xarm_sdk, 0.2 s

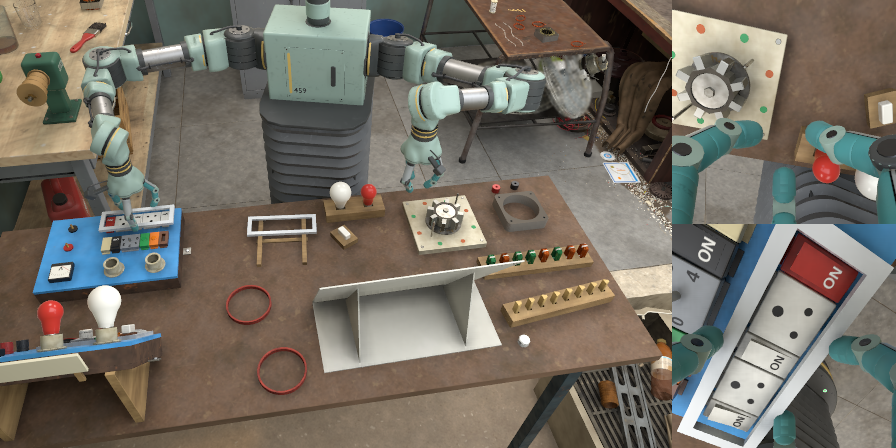R 456 -439 879, 0 0 -100, -97 -26 0, 80, tips 0 -55 147, 37 23 147, -39 23 147. L 387 292 1005, -2 1 -100, 83 -55 -2, 36, tips 0 26 147, 23 -13 147, -23 -13 147. Base. Camera 1386 199 1903, -68 -7 -73, -11 99 1
right.set_servo_cartesian([456.1, -438.9, 878.8, -179.9, 0.2, -74.9])
right.set_gripper_position(479)
right.move_thumb(0.0, -55.4, 146.7)
right.move_index(36.6, 22.9, 146.5)
right.move_middle(-39.3, 23.1, 146.5)
left.set_servo_cartesian([387.5, 292.1, 1005.2, -178.6, 0.5, 56.6])
left.set_gripper_position(217)
left.move_thumb(0.0, 26.3, 146.8)
left.move_index(22.7, -12.9, 146.9)
left.move_middle(-22.5, -12.9, 147.1)
base.move(0.0, 0.0, 0.0)

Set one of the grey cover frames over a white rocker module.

right.set_servo_cartesian([456.2, -440.5, 877.5, -180.1, -0.3, -74.4])
right.set_gripper_position(389)
right.move_thumb(0.0, -38.2, 145.5)
right.move_index(32.5, 10.3, 144.6)
right.move_middle(-36.9, 12.5, 145.5)
left.set_servo_cartesian([387.3, 291.9, 1005.3, -178.7, 0.6, 56.6])
left.set_gripper_position(215)
left.move_thumb(0.0, 26.8, 147.2)
left.move_index(23.3, -12.9, 147.2)
left.move_middle(-22.5, -12.7, 147.1)
base.move(0.0, -0.1, 0.0)
